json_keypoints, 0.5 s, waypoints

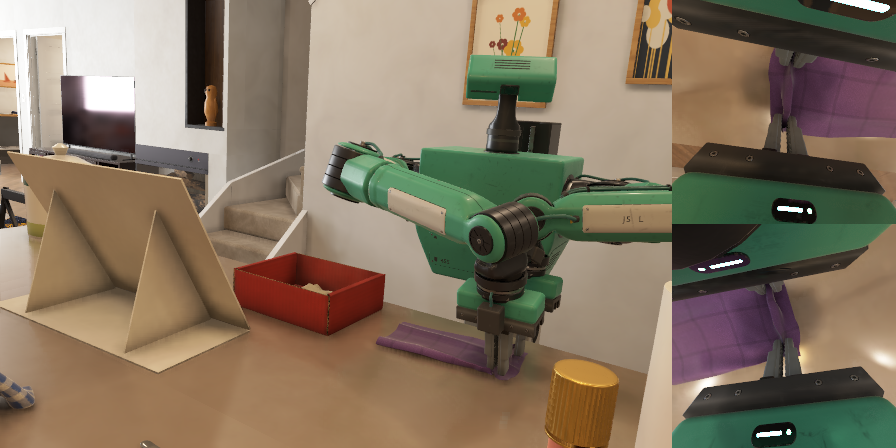R 559 201 935, -21 1 -98, 1 100 1, 5. L 473 197 934, 5 1 -100, -1 -100 -1, 9. Base. Camera 1329 427 1286, -81 -55 -20, -57 82 6
{"right": {"points": [584.5, 199.6, 1052.6, 559.0, 188.9, 935.2, 559.1, 213.4, 935.5]}, "left": {"points": [466.2, 195.9, 1053.7, 472.4, 182.4, 933.8, 472.7, 211.1, 934.0]}, "base": [0.0, 0.0, 0.000]}

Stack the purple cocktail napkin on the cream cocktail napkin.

{"right": {"points": [584.8, 199.6, 1048.5, 559.0, 187.2, 931.2, 559.1, 214.0, 931.4]}, "left": {"points": [467.2, 200.2, 1051.8, 472.6, 179.9, 931.9, 473.2, 220.7, 932.0]}}
